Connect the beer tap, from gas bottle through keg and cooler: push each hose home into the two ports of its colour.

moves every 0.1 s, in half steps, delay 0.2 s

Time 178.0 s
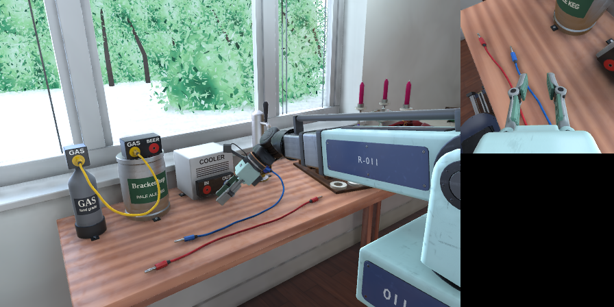C517 R486599463427568493490500599036e538555445

R431524436500476500500
R450520457500486500500
R465516474500492500500
R476512485
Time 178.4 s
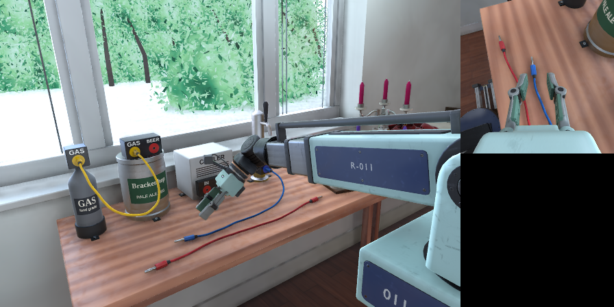C517 R474603450430568480472500596036e526558440

R482510491
R486508495
R490506497
hold
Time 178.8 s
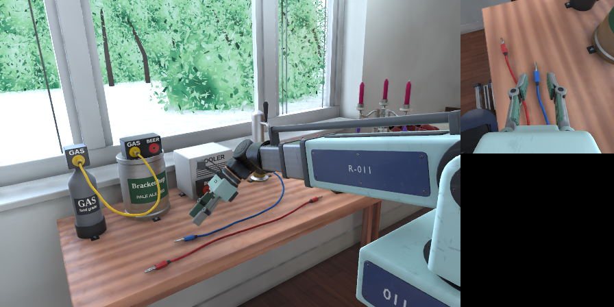C517 R470605448430568478470500595036e522560439

hold
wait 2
R494506498498498499500
R491516496
R485534494
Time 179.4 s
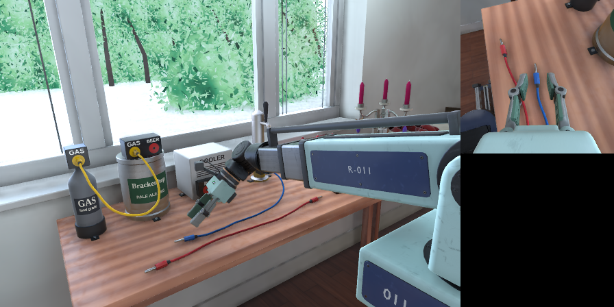C517 R469605447430568478470500595036e521561439

R483550492500498500500
R488556493
R492554497
R497542498
